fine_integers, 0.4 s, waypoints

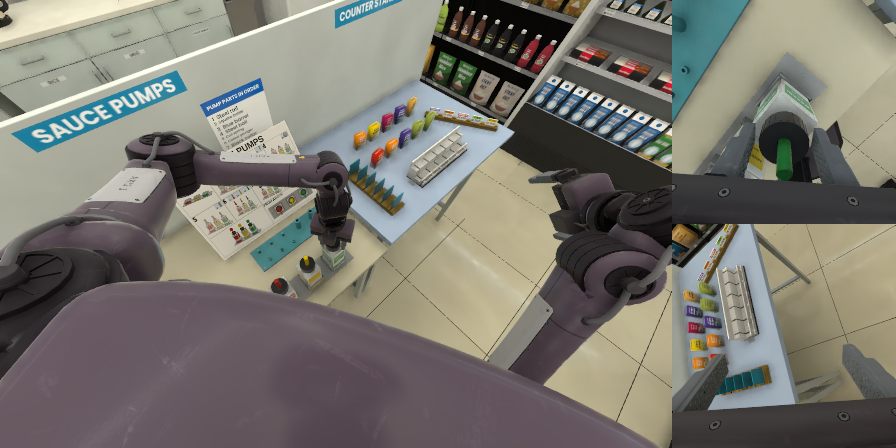R 494 -290 1191, 64 0 -77, -58 -65 -49, 110. L 414 127 922, 0 0 -100, 7 -100 0, 54. Base. Camera 119 21 1580, 47 16 -87, 31 -95 0
49369,-28974,119147,-24639,11285,-8969,11000,41438,12686,92221,-31369,-1056,13,5369,0,0,0

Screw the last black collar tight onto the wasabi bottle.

49374,-28977,119145,-24648,11289,-8957,11000,41314,12648,92122,-30324,8393,-19,3769,1,-10,0
